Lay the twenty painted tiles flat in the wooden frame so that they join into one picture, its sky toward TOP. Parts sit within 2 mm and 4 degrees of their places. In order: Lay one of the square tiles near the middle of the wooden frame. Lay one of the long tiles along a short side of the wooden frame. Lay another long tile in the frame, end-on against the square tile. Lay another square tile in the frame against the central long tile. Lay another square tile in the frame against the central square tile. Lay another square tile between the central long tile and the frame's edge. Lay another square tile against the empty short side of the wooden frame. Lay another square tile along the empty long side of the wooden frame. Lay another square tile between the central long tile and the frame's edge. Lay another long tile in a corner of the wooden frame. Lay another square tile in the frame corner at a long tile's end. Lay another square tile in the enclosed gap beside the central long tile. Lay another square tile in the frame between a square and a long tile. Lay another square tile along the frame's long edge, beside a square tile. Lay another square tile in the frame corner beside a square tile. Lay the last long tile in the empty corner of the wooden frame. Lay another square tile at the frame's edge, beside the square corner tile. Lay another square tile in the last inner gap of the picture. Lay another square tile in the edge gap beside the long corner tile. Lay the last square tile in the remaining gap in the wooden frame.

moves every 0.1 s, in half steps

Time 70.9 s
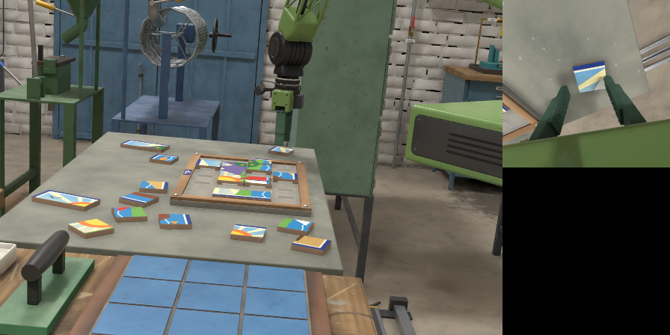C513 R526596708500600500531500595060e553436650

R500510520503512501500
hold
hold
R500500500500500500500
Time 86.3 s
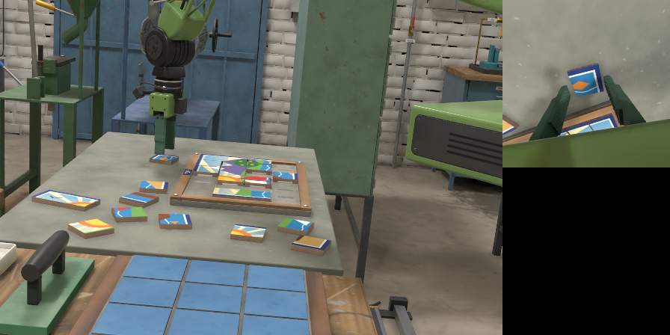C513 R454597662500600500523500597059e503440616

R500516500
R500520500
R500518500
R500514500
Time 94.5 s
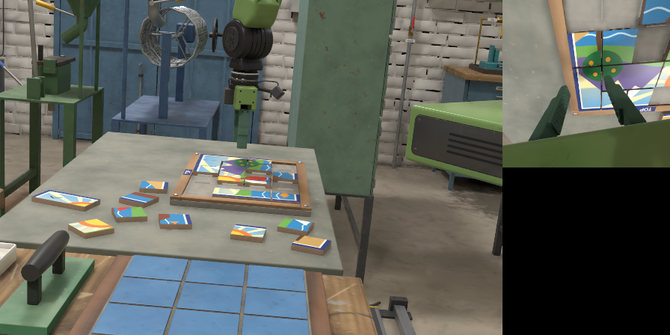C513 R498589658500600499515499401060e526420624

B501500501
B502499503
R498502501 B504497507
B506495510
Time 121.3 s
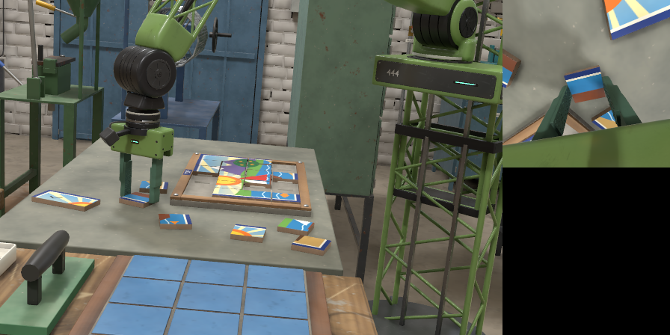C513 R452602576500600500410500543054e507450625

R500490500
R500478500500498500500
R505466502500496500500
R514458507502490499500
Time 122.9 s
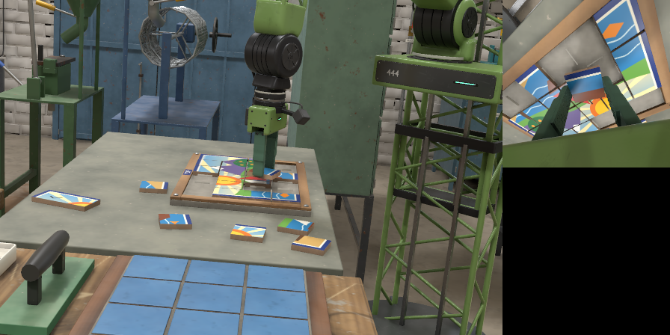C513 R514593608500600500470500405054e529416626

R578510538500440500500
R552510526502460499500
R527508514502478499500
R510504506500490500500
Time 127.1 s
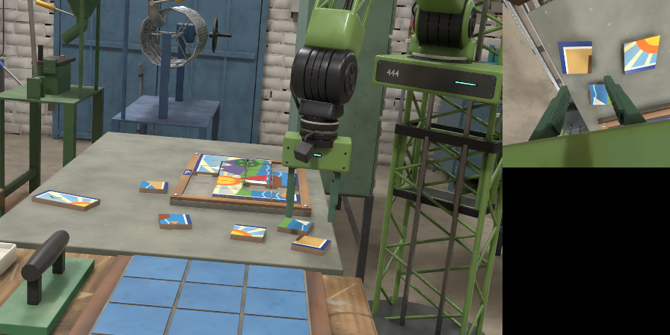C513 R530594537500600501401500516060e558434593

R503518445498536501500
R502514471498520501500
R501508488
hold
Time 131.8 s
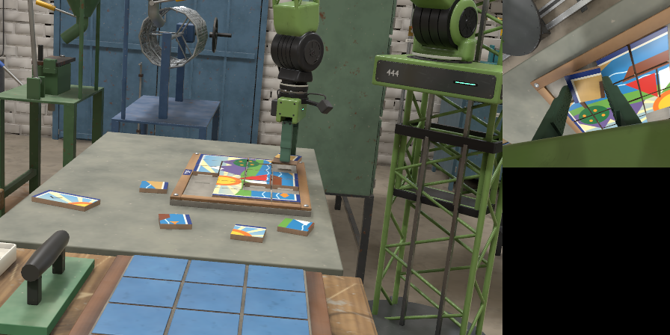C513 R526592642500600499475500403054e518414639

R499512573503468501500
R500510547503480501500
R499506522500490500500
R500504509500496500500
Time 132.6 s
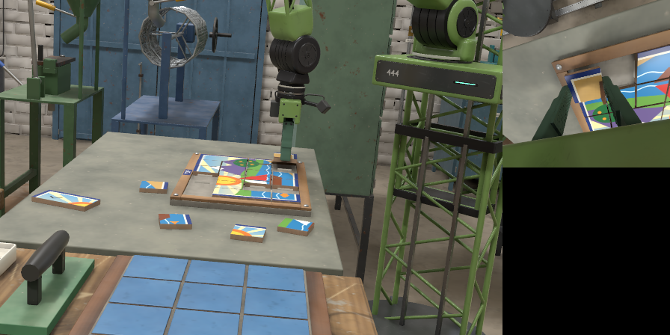C513 R525595657500600500496500400054e510417645

R500508500
R500514500500498500500
R500518500
R500516500
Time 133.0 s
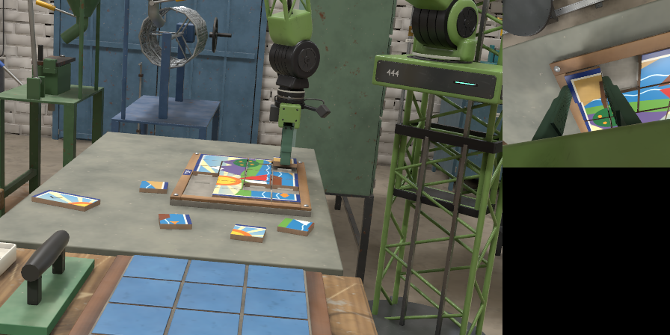C513 R525598657500600500497500400054e509420644

R500512500
R500508500
R500504500
hold
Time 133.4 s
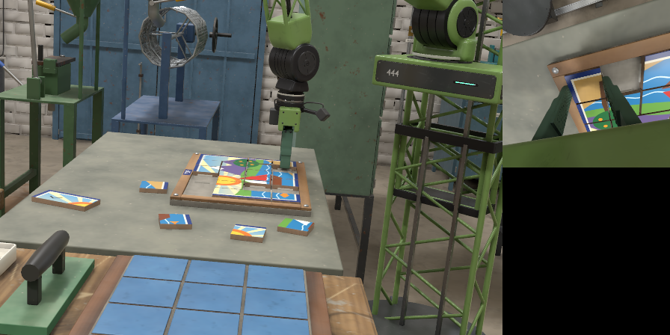C513 R525599657500600500497500400054e508422644

hold
R500500500500500500510
R500500500500500500505
hold
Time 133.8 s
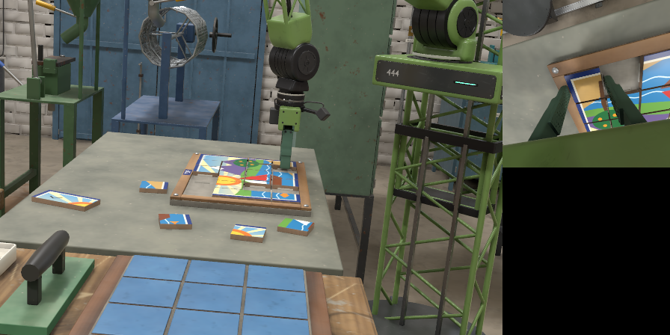C513 R525599657500600500497500400059e508422644

hold
hold
R500496500
R499488498
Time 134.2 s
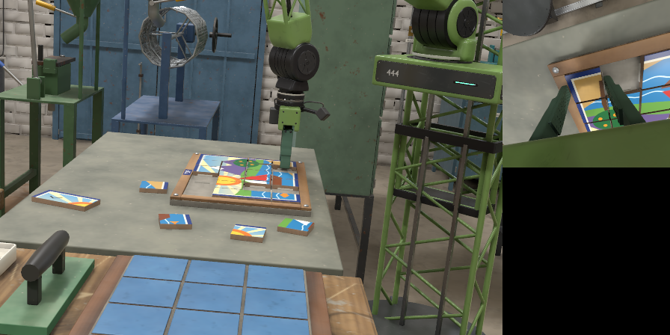C513 R525598657500600500497500400059e508422644

R493478494500506500500
R485474487500514500500
R461476470500534500500
R441482450500556500500
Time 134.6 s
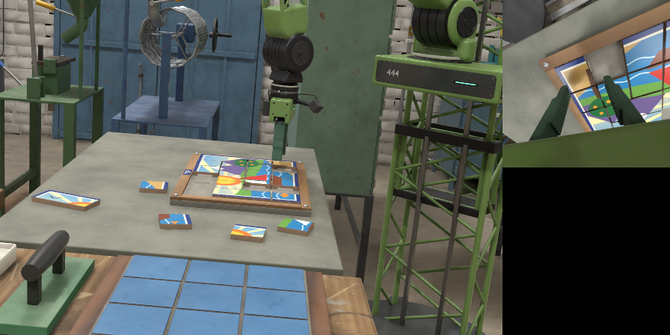C513 R519593652500600500478500402059e511416646

R426490437500568500500
R419496432500574500500
R417500433500574500500
R424500436498570501500
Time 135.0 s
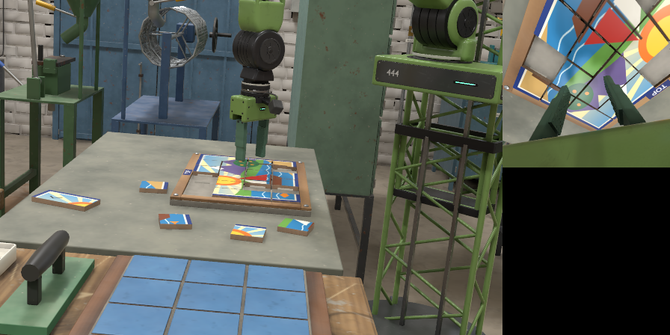C513 R503593637501600500430501428059e513414645

R428500441498566501500
R424500438501568502500
R420500434501574502500
R414500426500582500500
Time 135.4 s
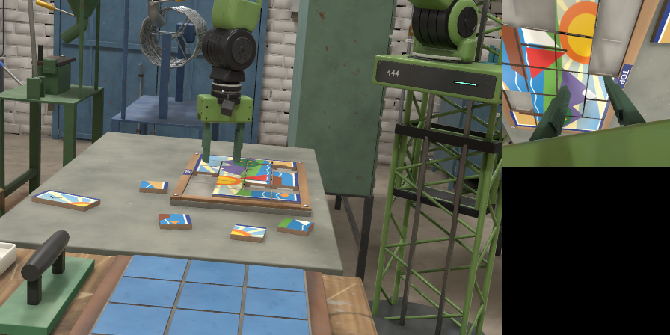C513 R486592623500600500404500474059e512417643

R412502426500580500500
R415502427499580503500
R415500427499580503500
R413500428498580501500
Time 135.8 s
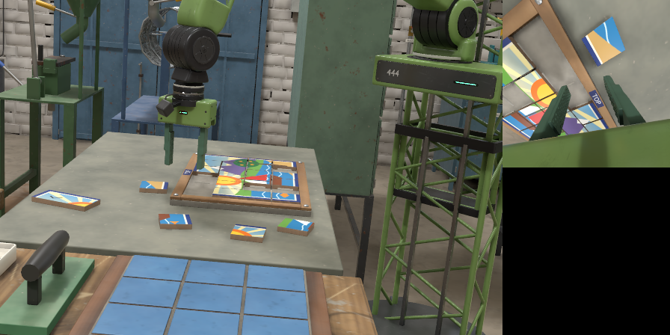C513 R468593607500600500406500533059e509425639

R413500428500580500500
R415500427500580500500
R415502427499580503500
R413502428499582503500
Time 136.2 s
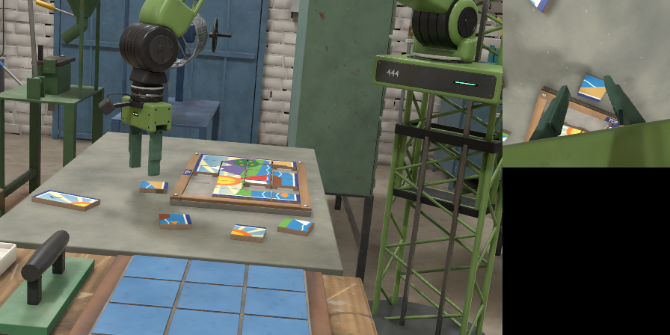C513 R449592591500600501441500581059e505436635

R413500428498582501500
R413504428498580501500
R414510430499578503500
R418514430501576502500
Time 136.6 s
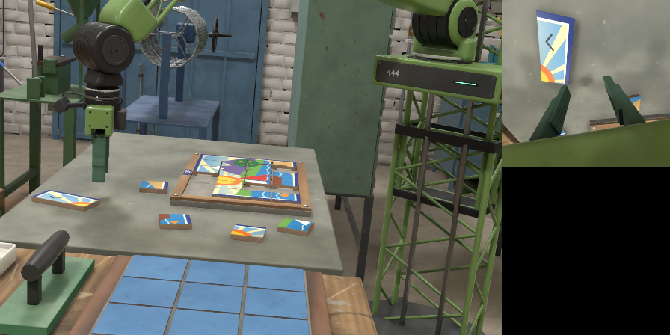C513 R431593575500600501498499600059e500453631

R427518439500568500500
R440520453498554501500
R462518471499534503500
R482514484499516503500
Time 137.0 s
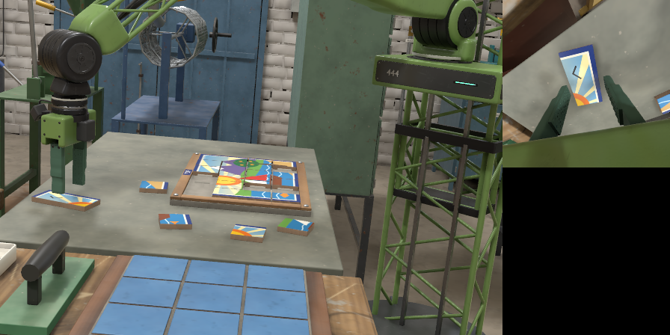C513 R420597566500600501532499595059e497472627

R493508494498506501500
hold
hold
hold
R500500500
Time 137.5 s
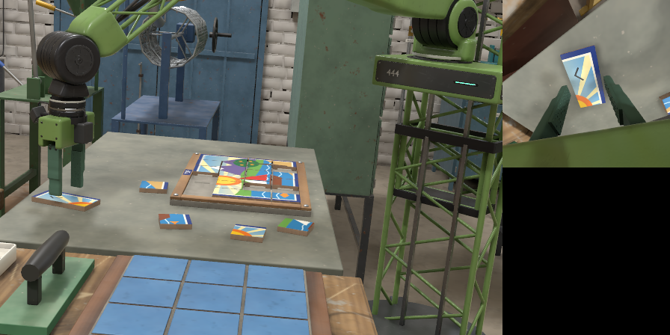C513 R419598566500600500533500594059e496474627

hold
R500502500500500500509
R500508500
R500516500
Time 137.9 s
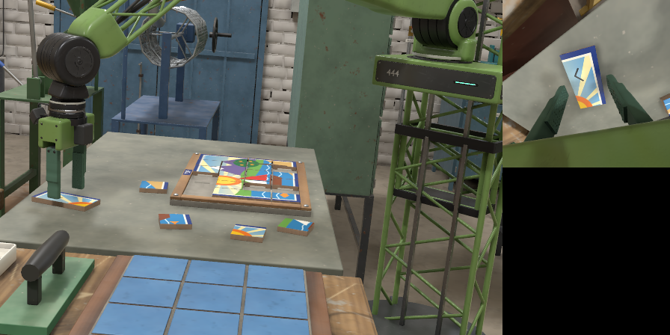C513 R419599566500600500533500594068e496474627

R500520500
R500516500
R500510500
R500506500
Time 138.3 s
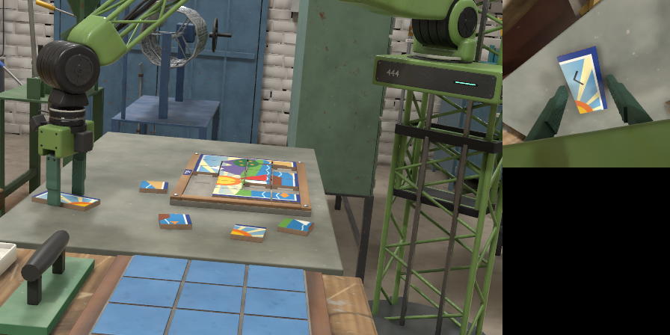C513 R419602566500600500533500594068e496477627

hold
hold
hold
R500500500500500500475
hold
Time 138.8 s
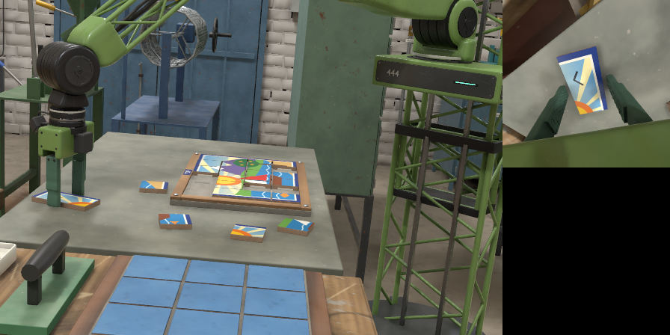C513 R419602566500600500533500594065e496477627

hold
hold
hold
hold
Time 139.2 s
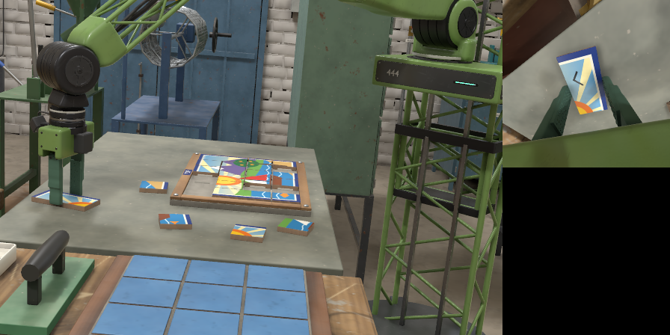C513 R419602566500600500533500594054e496477627

R500498500
R500488500
R502476499
R505462502500496500500
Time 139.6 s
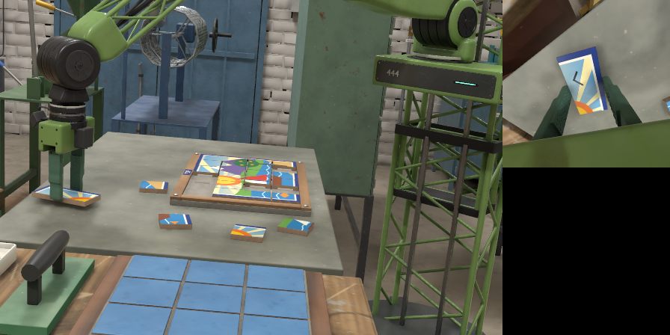C513 R420599566500600500533500594054e496475627

R514456507500486500500
R534460517500468500500
R558470526500450500500
R578484534500432500500
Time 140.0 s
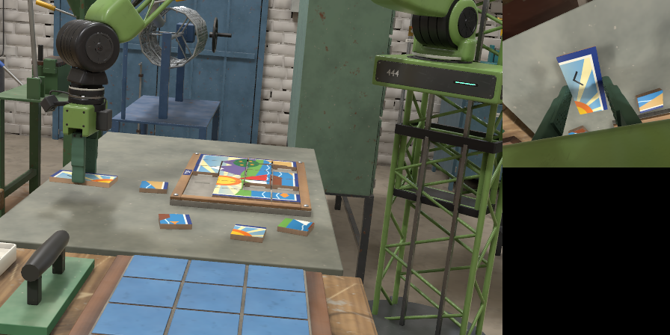C513 R429592570500600500504500600054e499460628

R589494538502422499500
R594500540502418499500
R597500541502416499500
R595498542500416500500
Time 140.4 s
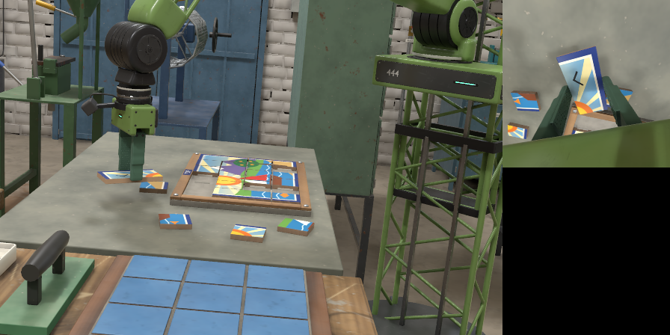C513 R449592579499600500445500583054e507443629

R595498542499416498500
R595502542501416497500
R595504542502416499500
R586506537502422499500
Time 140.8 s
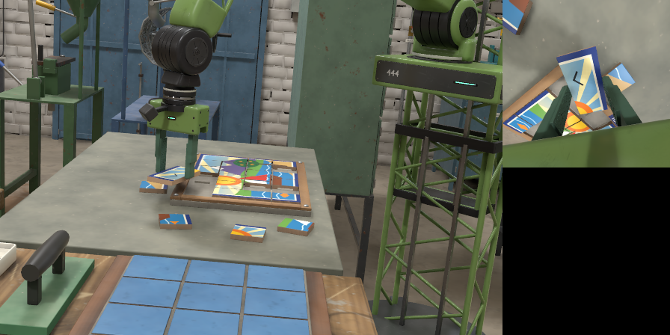C513 R470592589499600500406500535054e513431629

R573510532502434499500
R550512523502454499500
R531510514500474500500
R514506507499486498500
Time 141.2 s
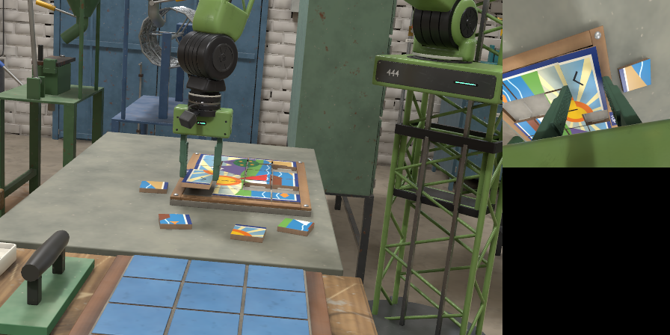C513 R479594593500600500400500505054e517427628

hold
hold
hold
R500506500
R500512500501502502500
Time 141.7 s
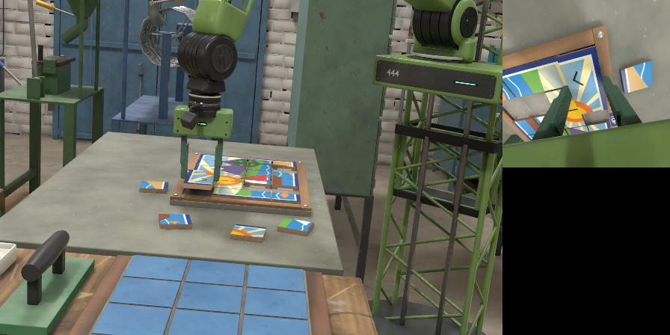C513 R479595593500600500400500504054e516428628

R500514500
R500512500
R500508500
R500506500
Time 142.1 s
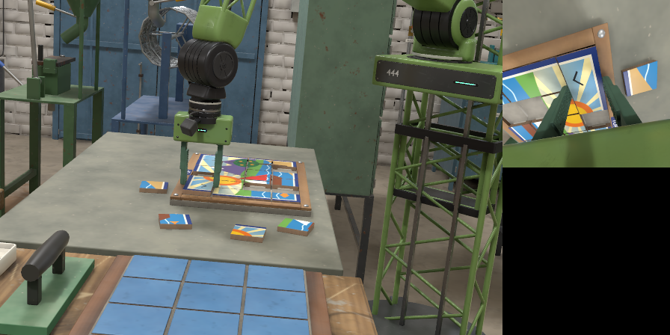C513 R479598593500600500400500504054e516430627

hold
hold
hold
hold
R499500498500500500510
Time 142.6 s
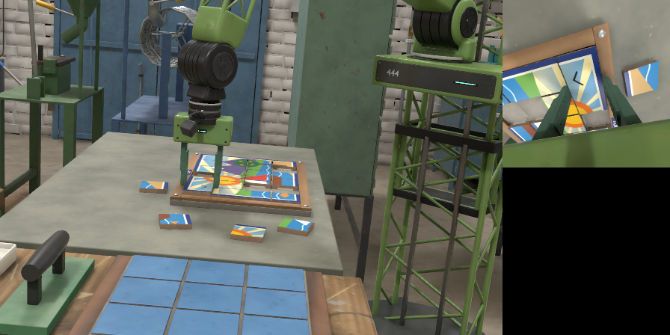C513 R479598593500600500400500504054e516430627

R500500500500500500505
hold
hold
hold
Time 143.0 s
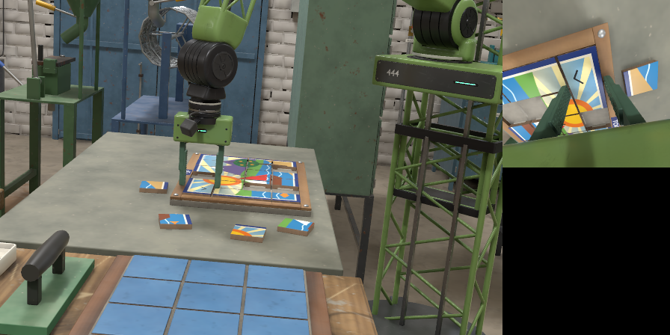C513 R479598593500600500400500504059e516430627

R499496498
R499490498
R499482494
R496478482500498500500
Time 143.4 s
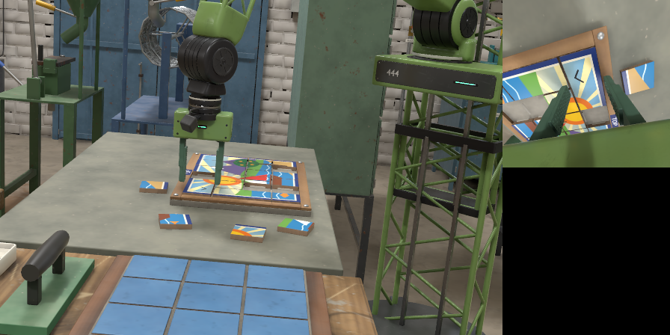C513 R479595592500600500400500504059e517429628

R492480455500494500500
R487486426500490500500
R484492401500486500500
R479498386500484500500
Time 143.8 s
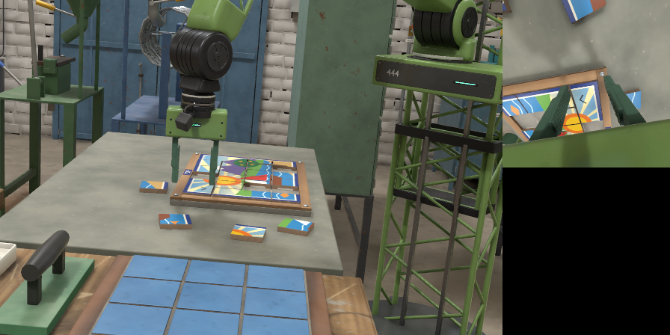C513 R477592575500600500400500496059e520432622

R479506380500482500500
R479514386500484500500
R483518404498486501500
R487518425498490501500
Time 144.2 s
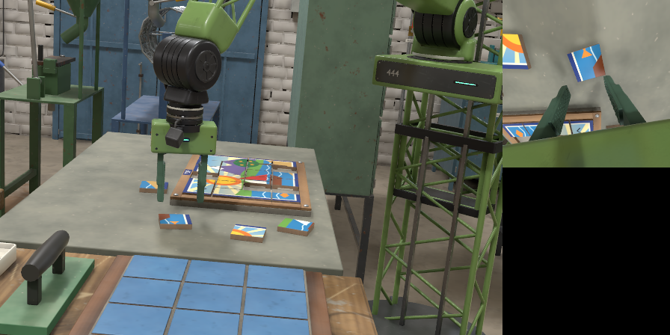C513 R473595552500600501401500484059e523445611

R492516451498494501500
R495514476498496501500
R498508492
hold
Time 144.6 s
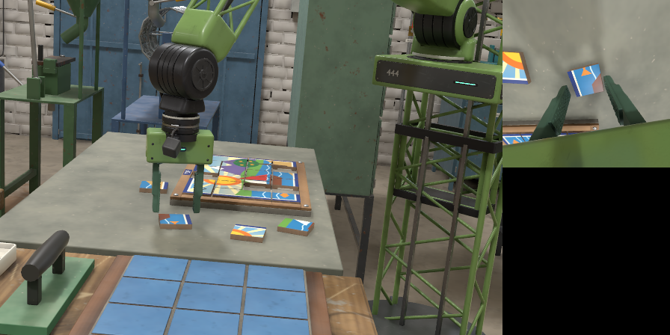C513 R472598547500600500402500482059e524451608

hold
hold
R498508501500500500509
R500514500
R500518500
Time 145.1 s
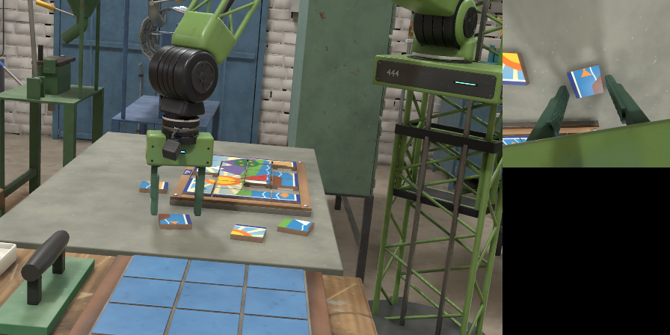C513 R472599547500600500402500482068e523452608

R500518500
R500514500
R500510500
hold
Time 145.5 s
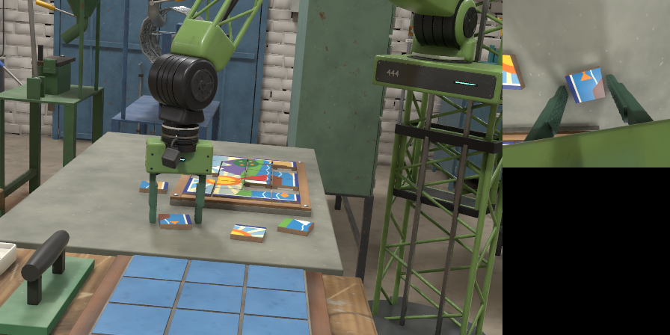C513 R472602547500600500402500482068e523454607

hold
hold
R500498500500500500475
hold
